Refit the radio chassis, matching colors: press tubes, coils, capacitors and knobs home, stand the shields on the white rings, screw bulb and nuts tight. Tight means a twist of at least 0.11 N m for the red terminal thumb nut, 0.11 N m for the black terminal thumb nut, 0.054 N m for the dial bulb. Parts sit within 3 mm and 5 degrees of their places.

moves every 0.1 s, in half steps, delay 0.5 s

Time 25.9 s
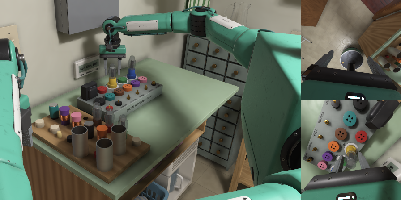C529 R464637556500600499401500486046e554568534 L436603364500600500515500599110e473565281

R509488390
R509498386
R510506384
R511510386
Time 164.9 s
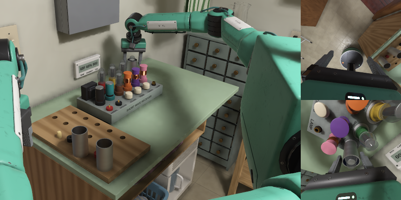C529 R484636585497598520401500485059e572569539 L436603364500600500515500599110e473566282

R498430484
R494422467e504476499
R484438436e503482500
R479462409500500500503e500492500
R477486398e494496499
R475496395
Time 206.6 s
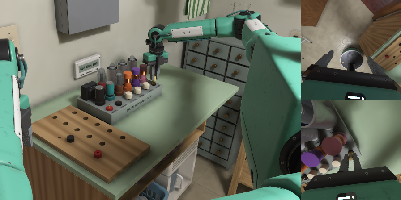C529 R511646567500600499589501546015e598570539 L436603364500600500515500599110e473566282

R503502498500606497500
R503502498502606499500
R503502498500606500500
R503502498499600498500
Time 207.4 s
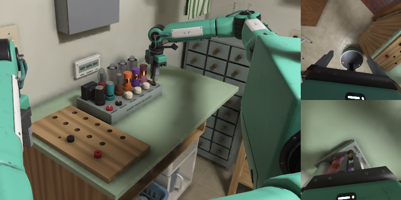C529 R511646567500600500545500411015e598570539 L436603364500600500515500599110e473566282

R502502499500498500510
R502502499500498500508
hold
hold
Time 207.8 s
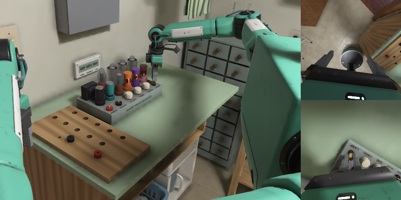C529 R511646567500600499508499400015e598570539 L436603364500600500515500599110e473566282

R503498498500494500500
R503498498500456500500
R502500499500418500500
R500502497500400500500
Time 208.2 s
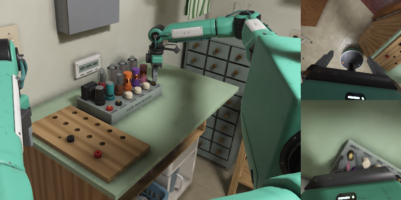C529 R512647567500600499508499400023e598570539 L436603364500600500515500599110e473566282

R500500497500396500500
R502500499500394500500
R502500499500396500500
R503500498498396501500
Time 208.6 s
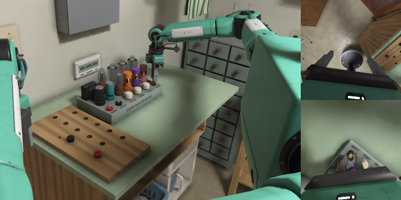C529 R512646567500600499530499405023e598570539 L436603364500600500515500599110e473566282

R503500498498394501500
R502500499501396502500
R502500499501394502500
R502500499500396500500
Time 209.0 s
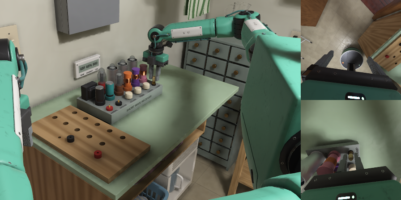C529 R512646567501600499588499453023e598570539 L436603364500600500515500599110e473566282

R502500499498396501500
R502500499498396501500
R502500499500396500500
R502500499500396500500
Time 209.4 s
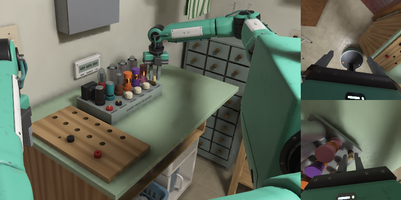C529 R512646567500600500596500529023e598570539 L436603364500600500515500599110e473566282

R500500497498394501500
R503500498498396501500
R503500498501396502500
R502500499501396502500
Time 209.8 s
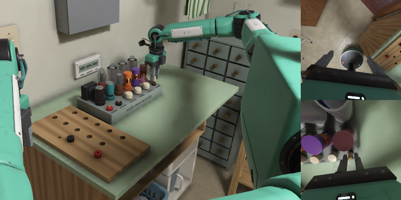C529 R512646567501600499547500588023e598570539 L436603364500600500515500599110e473566282

R502500499500394500500
R500500497500394500500
R500500497498396501500
R502500499498396501500
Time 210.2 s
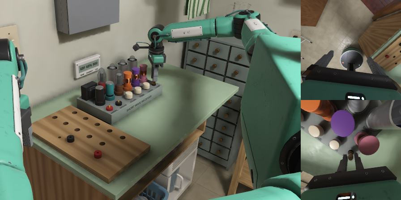C529 R512646567500600499471501596023e598570539 L436603364500600500515500599110e473566282

R502500499500396500500
R502500499500396500500
R503500498500396500500
R503500498500394500500
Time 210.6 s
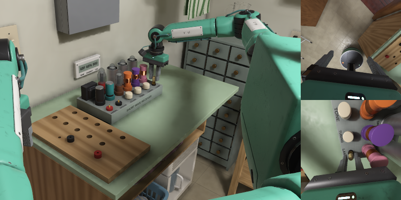C529 R511646567500600500411500546023e598570539 L436603364500600500515500599110e473566282

R502500499500402500500
R502500499500440500500
R502500499500478500500
hold
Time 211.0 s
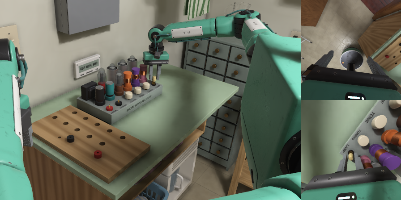C529 R512646567500600499404500470023e598570539 L436603364500600500515500599110e473566282

R500500497500500500488
hold
hold
hold
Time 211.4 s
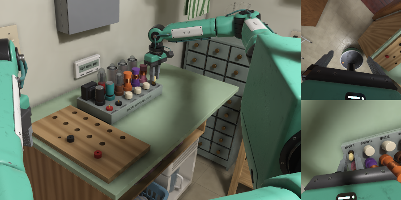C529 R512646567500600499435500424023e598569539 L436603364500600500515500599110e473566282

R502502499500508500500
R502502499500544500495
R502502499500582500500
R502502499500600500500
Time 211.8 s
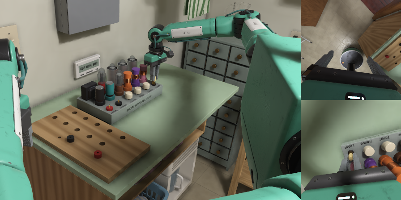C529 R511646567500600499436500423015e598570539 L436603364500600500515500599110e473566282

R502502499501604502500
R502502499503606500500
R503502500502604499500
R503502500500606500500
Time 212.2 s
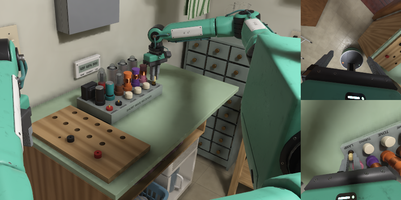C529 R511646567500600499420500440014e598570539 L436603364500600500515500599110e473566282

R503502500500606500500
R504502499502604499500
R503502498502604499500
R503502498502606499500
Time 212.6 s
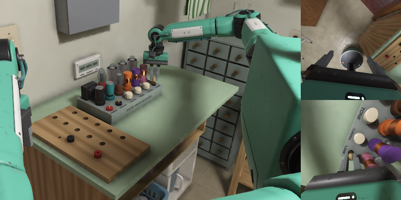C529 R511646567500600500401500513014e598569539 L436603364500600500515500599110e473566282

R503502498500604497500
R504502499500604497500
R504502499502604499500
R503502498502604499500
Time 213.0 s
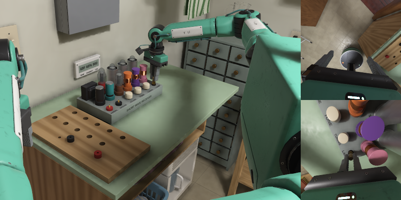C529 R511647567500600499439500579014e598569539 L436603364500600500515500599110e473566282

R503502498500606500500
R503502498499606498500
R503502498500604497500
R503502498500604497500
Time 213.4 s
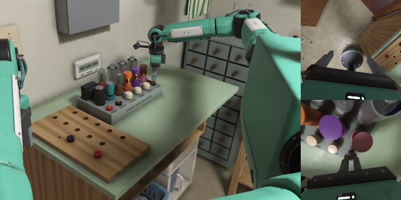C529 R511647567500600499513500599014e598569539 L436603364500600500515500599110e473566282

R503502498500606500500
R503502498500606500500
R503502498500604497500
R503502498499604498500
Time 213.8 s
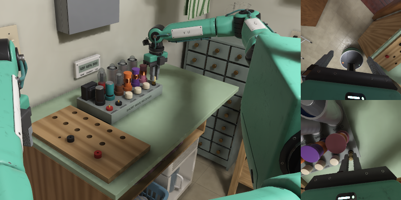C529 R511647567500600499579500561014e598569539 L436603364500600500515500599110e473566282

R503502498499604498500e497504500
R503502498499606498500
R503502498500606497500
R503502498499606498500
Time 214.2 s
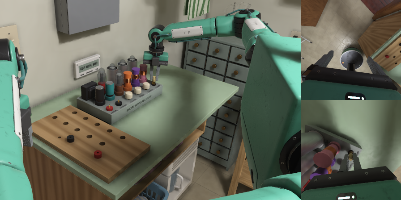C529 R511647567500600500599500487014e598569539 L436603364500600500515500599110e473566282

R503502498500596500500
R503500498500560500500
R503500498499522498500
hold
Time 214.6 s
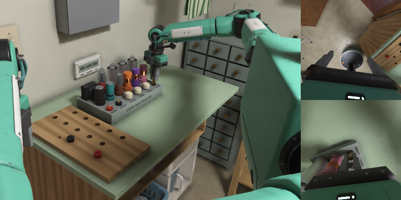C529 R511647567500600499561500420014e598569539 L436603364500600500515500599110e473566282

hold
R503500498500500500510
R503500498500500500508
hold
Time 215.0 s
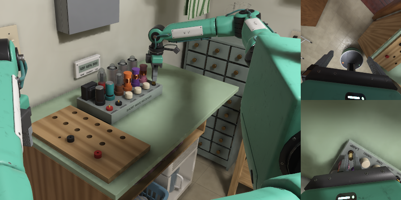C529 R511647567500600500509500400014e598569539 L436603364500600500515500599110e473566282

R502500499
R500500500500492500500
R502500499500456500500
R502500499500416500500
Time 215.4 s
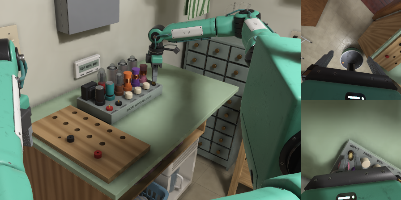C529 R512647567500600500508500400025e598569539 L436603364500600500515500599110e473566282

R502500499500398500500
R500500497500396500500
R500500497500396500500
R502500499500394500500
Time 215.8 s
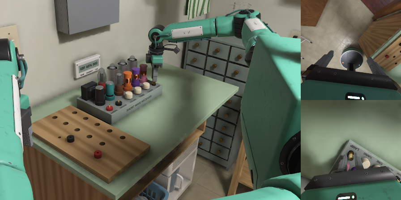C529 R512647567500600499515499401022e598569539 L436603364500600500515500599110e473566282

R502500499498396501500
R503500498498396501500
R503500498500396500500
R502500499500396500500
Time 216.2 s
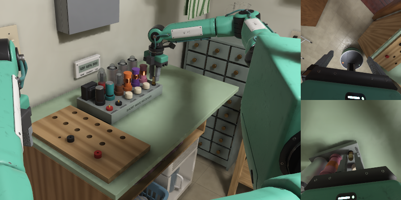C529 R512647567500600499578499437022e598569539 L436603364500600500515500599110e473566282

R500500497500396500500
R502500499500396503500
R502500499498396501500
R502500499500394500500
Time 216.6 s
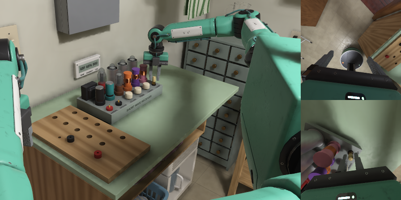C529 R512647567501600499599500511022e597569539 L436603364500600500515500599110e473566282

R502502499500394500500
R503500498500396500500
R503500498498396501500
R502500499498396501500
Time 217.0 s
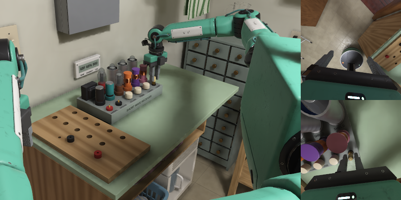C529 R512647567500600499563500578022e597569539 L436603364500600500515500599110e473566282

R502500499500396500500
R500500497500394500500
R500500497498394501500
R502500499498396501500
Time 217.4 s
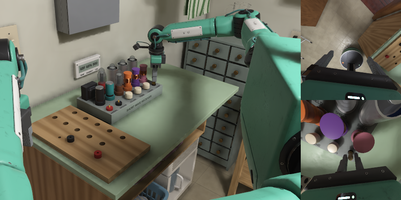C529 R512647567501600500489500599022e597569539 L436603364500600500515500599110e473566282

R504500499500396500500
R503500498500402500500
R500500497500440500500
R502500499500478500500
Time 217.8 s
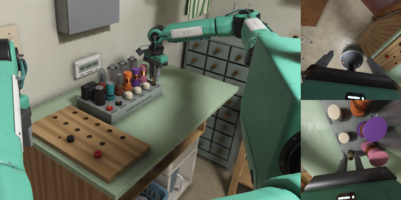C529 R512647567500600500422501563022e597569539 L436603364500600500515500599110e473566282

R502500499
R502500499500500500488
hold
hold
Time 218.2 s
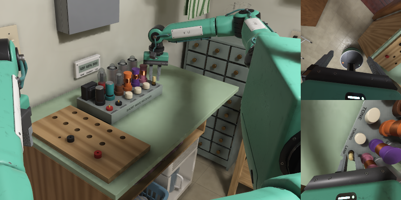C529 R512647567500600500400500495022e598569539 L436603364500600500515500599110e473566282

hold
R503500498501508502495
R503500498501544502500
R503500498500582500500
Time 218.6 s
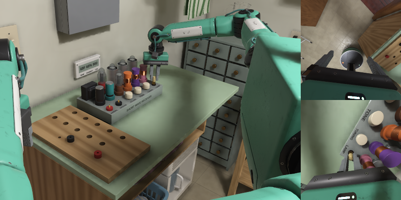C529 R512647567500600499400500491015e597569539 L436603364500600500515500599110e473566282

R503500498500602500500
R503500498500606500500
R502500499500606500500
R502500499502604499500
R502500499502604499500
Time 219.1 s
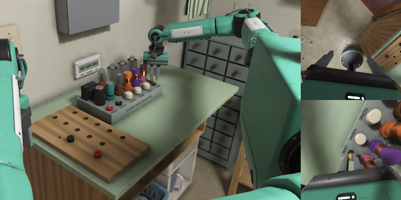C529 R512647567500600500400500505014e598569539 L436603364500600500515500599110e473566282

R502500499502606499500
R502500499502606499500
R502500499503604500500
R504500499502604499500
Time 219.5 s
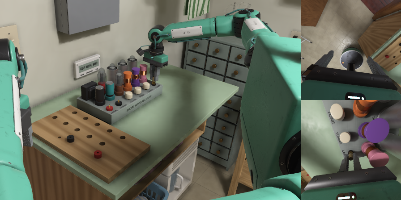C529 R512647567500600499432501573014e597569539 L436603364500600500515500599110e473566282

R503500500502604499500
R503500500502604499500
R502500499502604499500
R502500499502604499500
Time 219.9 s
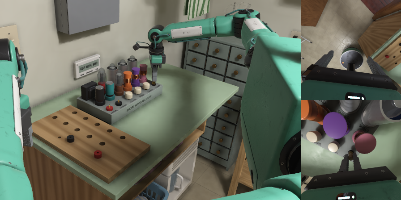C529 R512647567500600499504501600014e597569539 L436603364500600500515500599110e473566282

R503500500502604499500
R504500499502606499500
R504500499502606499500
R504500499500604497500
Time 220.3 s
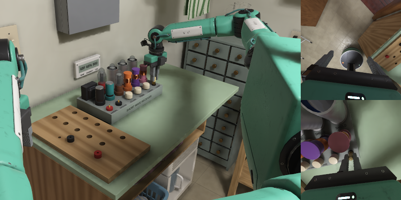C529 R512647567500600499573500568014e597569539 L436603364500600500515500599110e473566282

R504500499499604498500
R504500499502606499500
R503500498502606499500
R503500498499606498500
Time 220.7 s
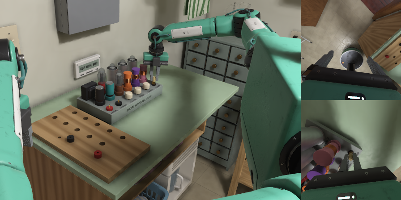C529 R511647567500600499600500497014e597569539 L436603364500600500515500599110e473566282

R504500499499596498500
R504500499500562497500
hold
hold
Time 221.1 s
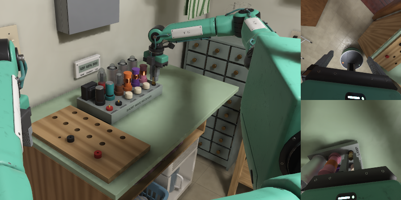C529 R511647567500600499569500427014e597568539 L436603364500600500515500599110e473566282

R503500498500500500500
hold
hold
R504500499499498498510
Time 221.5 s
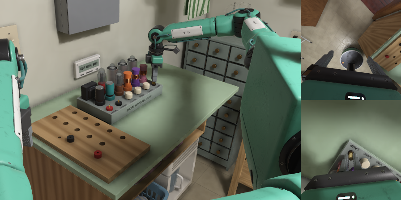C529 R511647567500600499510499401014e597568539 L436603364500600500515500599110e473566282

R504500499499498498508
hold
hold
R500500497500492500500
